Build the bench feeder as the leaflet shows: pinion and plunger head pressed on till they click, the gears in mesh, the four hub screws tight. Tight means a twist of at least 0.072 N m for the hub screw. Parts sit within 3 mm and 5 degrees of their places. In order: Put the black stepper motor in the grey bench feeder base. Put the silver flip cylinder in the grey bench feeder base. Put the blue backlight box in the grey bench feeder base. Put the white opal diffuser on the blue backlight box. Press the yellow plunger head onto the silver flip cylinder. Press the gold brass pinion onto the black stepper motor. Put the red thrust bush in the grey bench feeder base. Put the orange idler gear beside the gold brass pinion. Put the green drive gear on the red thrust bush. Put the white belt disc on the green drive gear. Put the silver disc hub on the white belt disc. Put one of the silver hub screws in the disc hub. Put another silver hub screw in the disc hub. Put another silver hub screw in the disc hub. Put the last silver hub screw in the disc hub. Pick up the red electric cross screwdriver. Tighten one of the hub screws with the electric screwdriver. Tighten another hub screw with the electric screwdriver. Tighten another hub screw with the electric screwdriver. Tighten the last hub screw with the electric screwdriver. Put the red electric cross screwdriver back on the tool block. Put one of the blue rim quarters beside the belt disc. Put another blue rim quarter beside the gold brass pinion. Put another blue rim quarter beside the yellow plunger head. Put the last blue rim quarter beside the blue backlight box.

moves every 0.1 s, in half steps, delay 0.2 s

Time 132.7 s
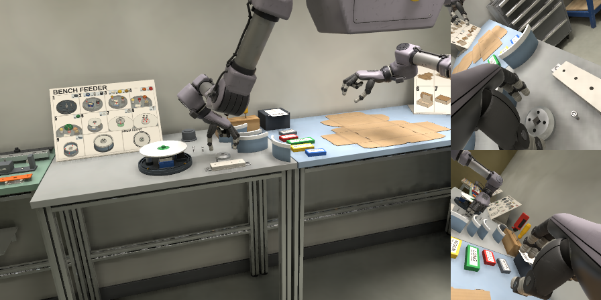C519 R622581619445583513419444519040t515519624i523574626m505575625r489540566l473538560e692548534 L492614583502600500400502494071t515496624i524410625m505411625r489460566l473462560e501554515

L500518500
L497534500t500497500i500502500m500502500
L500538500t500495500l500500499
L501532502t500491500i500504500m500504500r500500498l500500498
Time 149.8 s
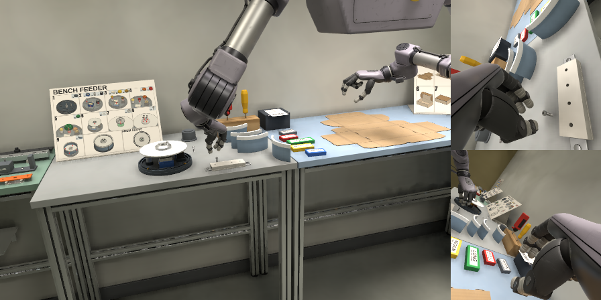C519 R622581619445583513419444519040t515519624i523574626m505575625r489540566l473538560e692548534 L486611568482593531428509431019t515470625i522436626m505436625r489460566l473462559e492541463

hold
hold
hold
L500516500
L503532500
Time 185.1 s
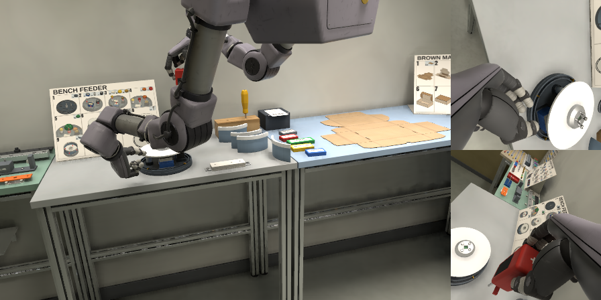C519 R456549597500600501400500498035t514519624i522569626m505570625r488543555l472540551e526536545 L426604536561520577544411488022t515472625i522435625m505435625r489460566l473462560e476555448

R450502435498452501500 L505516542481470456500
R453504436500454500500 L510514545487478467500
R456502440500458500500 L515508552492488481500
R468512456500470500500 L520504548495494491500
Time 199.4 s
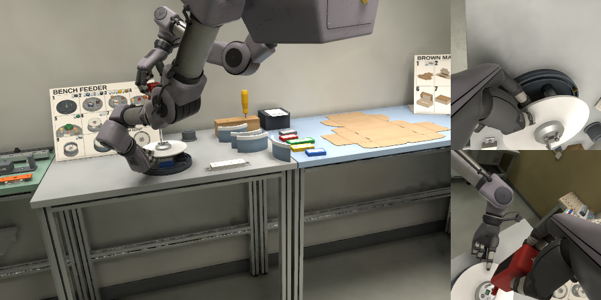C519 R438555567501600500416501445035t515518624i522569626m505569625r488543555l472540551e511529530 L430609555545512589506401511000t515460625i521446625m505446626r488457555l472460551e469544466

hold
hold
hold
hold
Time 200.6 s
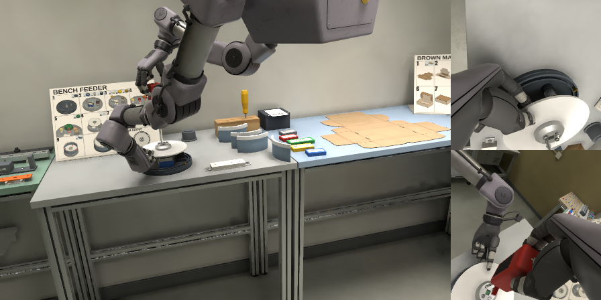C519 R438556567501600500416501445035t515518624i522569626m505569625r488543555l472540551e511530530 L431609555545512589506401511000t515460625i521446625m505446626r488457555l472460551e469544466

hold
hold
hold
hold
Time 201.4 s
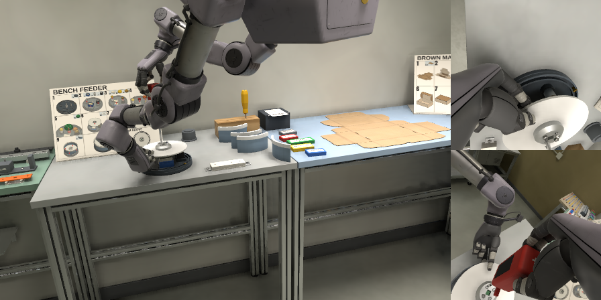C519 R438556566502600500417501444035t510519624i522568626m505570625r488543555l472540551e511530530 L430609555545512589506401511000t515460625i521446625m505446626r488457555l472460551e469543466

R503502500t512541485i498480493
R503498500
R502498499500494500500
R502498499500486500500
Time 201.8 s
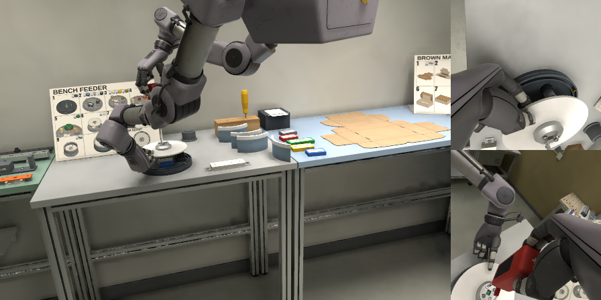C519 R438556567502600500417501444036t513519624i522569626m505570625r488543555l472540551e511530530 L430609555545512589506401511000t515460625i521446625m505446626r488457555l472460551e469543466

R500496500500480500500
R500496500500478500500
R499494498500486500500
R500490500
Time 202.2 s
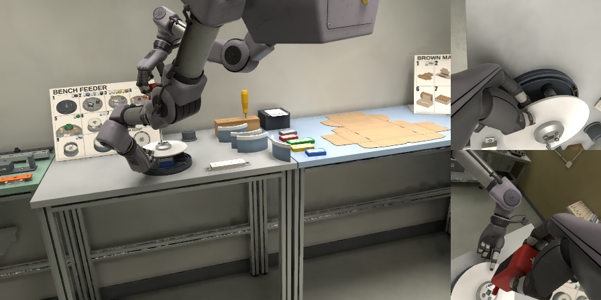C519 R438556566502600500425501434036t516518624i522569626m505569625r488543555l472540551e510528532 L431609555545512589506401511000t515460625i521446625m505447626r488457555l472460551e469544466

R500484500
R502480503500504500500
R507486509500512500500
R515494516499520498500t502542484i498478492m500482492
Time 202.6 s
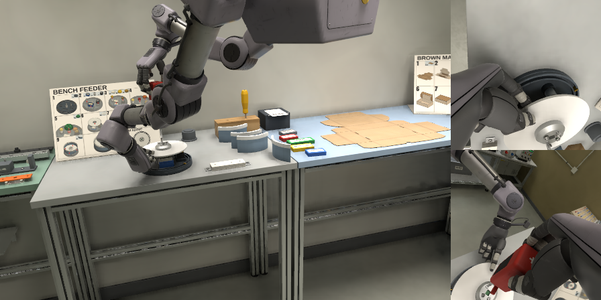C519 R439554566502600500427501432035t518518624i522569626m505568625r488543555l472540551e510526534 L431609555545512589505401511000t515460625i521446625m505447626r488457555l472460551e469544466

R516500518497520500500
R513500517498518501500
R509500511500512500500
hold
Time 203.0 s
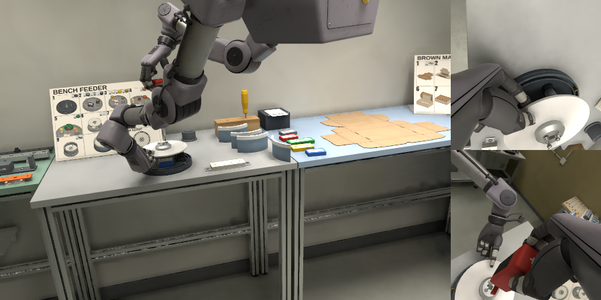C519 R442553570502600498418501443035t517518624i522569625m505568625r488543555l472540551e513530534 L431609555545512589505401511000t515460625i521446625m505447626r488457555l472460551e469544466

R500498500
hold
hold
hold
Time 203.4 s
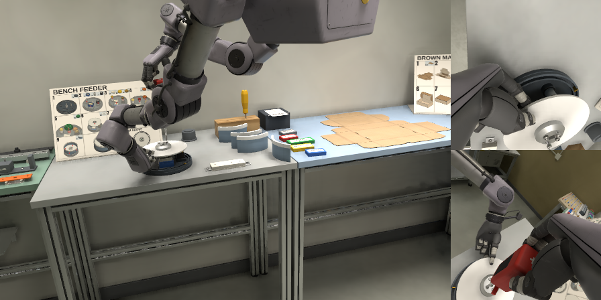C519 R442553570502600499417501445035t517518624i522569625m505568625r488543555l472540551e513530534 L431609555545512589505401511000t515460625i521446625m505447626r488457555l472460551e469544466

R500500503
R499500506
R499502506t502542485i498479493
R498504501
R499504498
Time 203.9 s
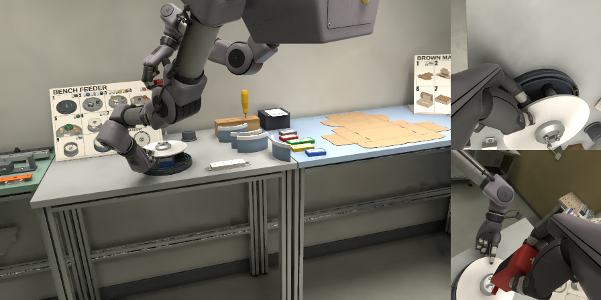C519 R442553571502600499417501445035t516518624i522569625m505569625r488543555l472540551e513530535 L431609555545512589505401511000t515460625i521446625m505447626r488457555l472460551e469544466

R499500496
R498498494
R497498492
Lt504479491i499509496m500513492
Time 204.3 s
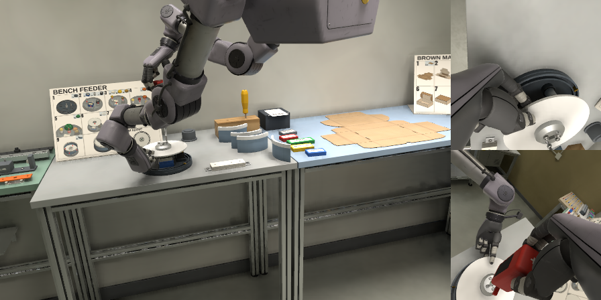C519 R442554571502600499417501445035t514518624i522569625m505569625r488543555l472540551e513530534 L431609555545512589505401511000t515460625i521446625m505447626r488457555l472460551e469544466

hold
R501500502
R501500504
R501498504
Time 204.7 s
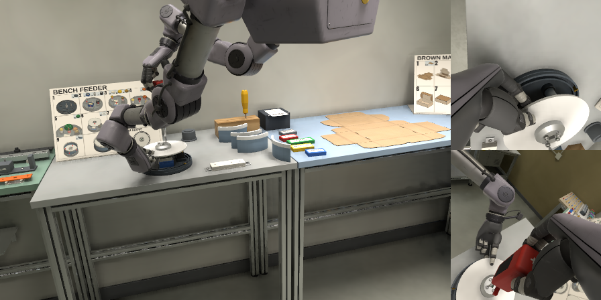C519 R442554570502600499417501445035t514519624i522569625m505569625r488543555l472540551e513530533 L431609555545512589505401511000t515460625i521446625m505447625r488457555l472460551e469544466

hold
hold
R501496502t506542485
hold
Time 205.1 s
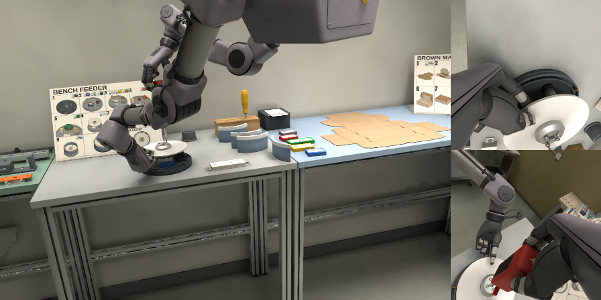C519 R442554570502600499417501445035t514519624i522569625m505569625r488543555l472540551e513530534 L431609555545512589505401511000t515460625i521446625m505447625r488457555l472460551e469544466

R501498502
R501502502
R501508502
R498510501
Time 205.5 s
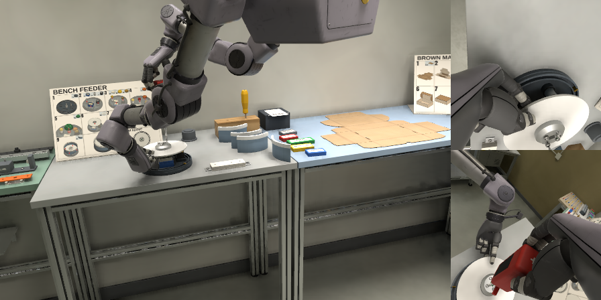C519 R443554571502600499417501445035t515518624i522569626m505569625r488543555l472540551e513530534 L431609555545512589505401511000t515460625i521446625m505447625r488457555l472460551e469544466

R500510500
R502514499
hold
R503514498
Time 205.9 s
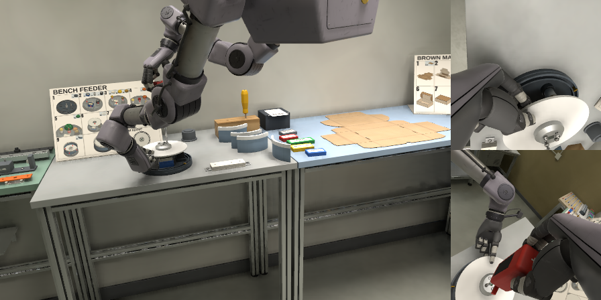C519 R442555571501600499417501445035t515518624i522569625m505569625r488543555l472540551e514530534 L431609555545512589506401511000t515460625i521446625m505447625r488457555l472460551e469544466

hold
R503514498
hold
hold
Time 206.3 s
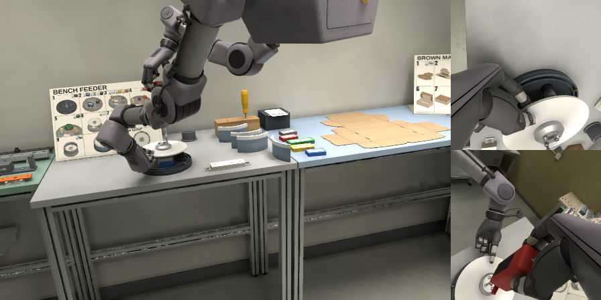C519 R442555571501600499417501445035t515518624i522569625m505569625r488543555l472540551e514530534 L430609555545512589506401511000t515460625i521446625m505447625r488457555l472460551e469544466

hold
R503514498
hold
hold
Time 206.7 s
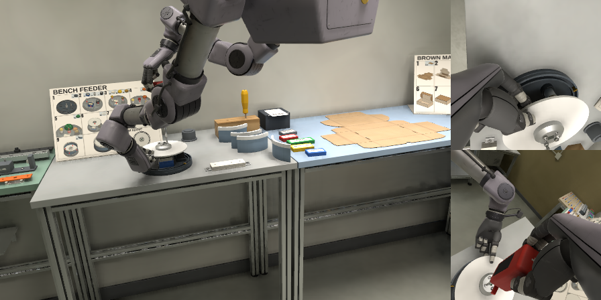C519 R442555571501600499417501445035t515518624i522569625m505569625r488543555l472540551e514530534 L430609555545512589506401511000t515460624i521446625m505447625r488457555l472460551e469544466

R505514496
hold
hold
hold
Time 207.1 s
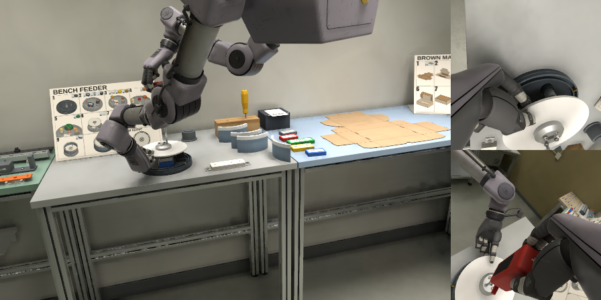C519 R442555571502600499417501445035t515518624i522569625m505569625r488543555l472540551e514531534 L430609555545512589506401511000t515460624i521446625m505447625r488457555l472460551e469544466

R503510498
hold
hold
hold
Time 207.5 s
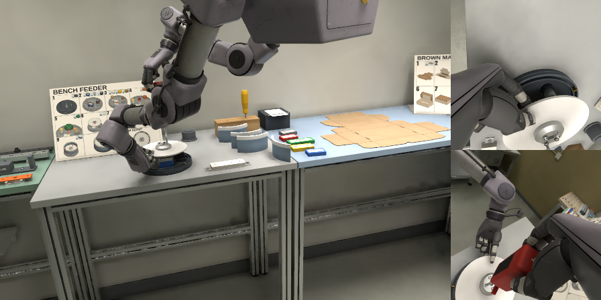C519 R442555571502600499417501445035t515518624i522569625m505569625r488543555l472540551e514531534 L430609555545512589506401511000t515460624i521446625m505447625r488457555l472460551e469544466

hold
hold
hold
hold
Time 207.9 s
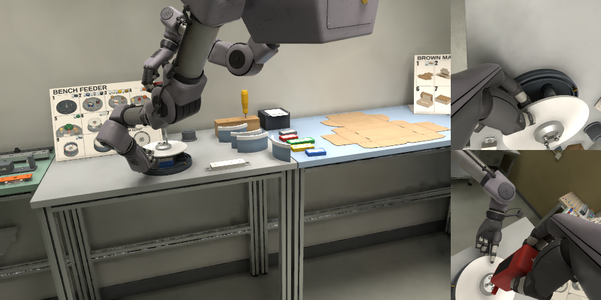C519 R442556571502600499417501445035t515518624i522569625m505569625r488543555l472540551e514531534 L431609555545512589506401511000t515460624i521446625m505447625r488457555l472460551e469544466

hold
hold
hold
hold
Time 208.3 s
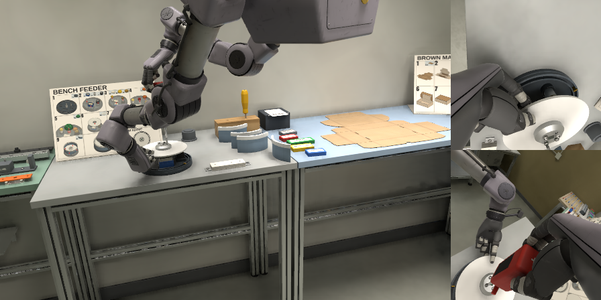C519 R442556571502600499417501445035t515518624i522569625m505569625r488543555l472540551e514531534 L431609555545512589506401511000t515460624i521446625m505447625r488457555l472460551e469544466

hold
hold
hold
hold
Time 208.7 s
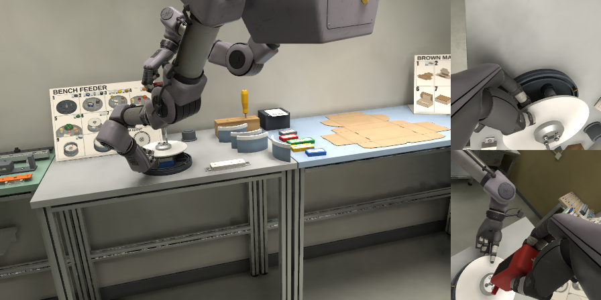C519 R442556571502600499417501445035t515518624i522569625m505569625r488543555l472540551e514531534 L431609555545512589506401511000t515460624i521446625m505447625r488457555l472460551e469544466

R502506499
hold
hold
hold
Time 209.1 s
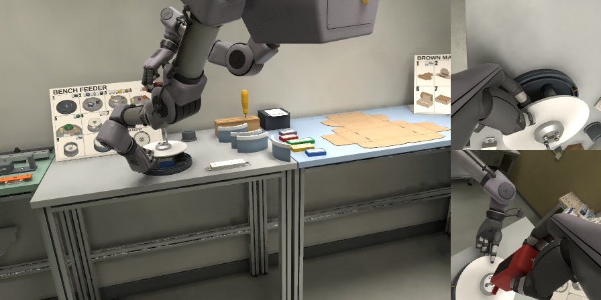C519 R442556571502600499417501445035t515518624i522569625m505569625r488543555l472540551e514531534 L431609555545512589506401511000t515460624i521446625m505447625r488457555l472460551e469544466

hold
hold
hold
hold
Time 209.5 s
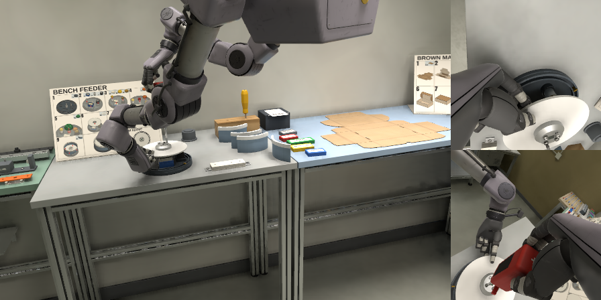C519 R442556571502600499417501445035t515518624i522569625m505569625r488543555l472540551e514531534 L431609555545512589506401511000t515460624i521446625m505447625r488457555l472460551e469544466

hold
hold
hold
hold
